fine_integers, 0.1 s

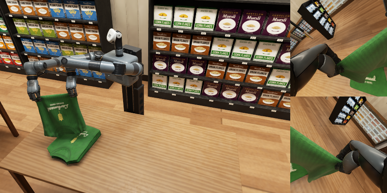R 731 -157 439, 1 0 -100, 71 70 1, 3, tips 12 32 123, 24 50 125, 6 52 127, -13 47 121. L 574 -5 438, 1 0 -100, -71 -70 -1, 3, tips 18 -31 124, 24 -49 125, 6 -51 126, -13 -48 121. Base. Camera 1215 1039 1253, -67 -44 -60, -55 83 0
73061,-15742,43865,12053,28866,45,277,1216,3174,12330,2376,5042,12489,560,5159,12654,-1259,4743,12139,57444,-550,43782,-28942,12108,-137,254,1780,-3090,12393,2367,-4935,12459,560,-5053,12600,-1262,-4769,12127,0,0,0

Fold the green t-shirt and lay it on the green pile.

73365,-15767,43616,12073,28894,19,0,2242,7389,10268,2182,2707,11297,560,3606,11815,-1266,4714,12128,57742,-501,43605,-28953,12125,-96,0,2271,-7352,10284,2154,-2485,11205,560,-3525,11753,-1305,-4748,12119,0,0,0
